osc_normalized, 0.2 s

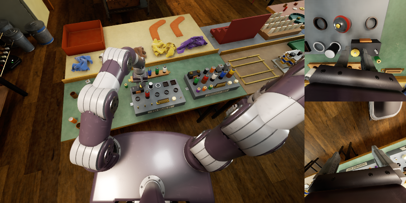R 263 -455 238, 1 -1 -100, 0 100 -1, 94. L 531 76 109, 0 0 -100, -6 100 0, 36. Base. Head 0 62. Camera 7 -2 862, 47 0 -88, 0 -100 0

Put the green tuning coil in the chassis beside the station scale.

[0.000, 0.000, 0.000, 0.000, 0.000, 0.000, -1.00, 0.007, 0.025, 0.113, 0.000, 0.000, 0.000, 0.07, 0.000, 0.000, 0.000, 0.000, 0.000]
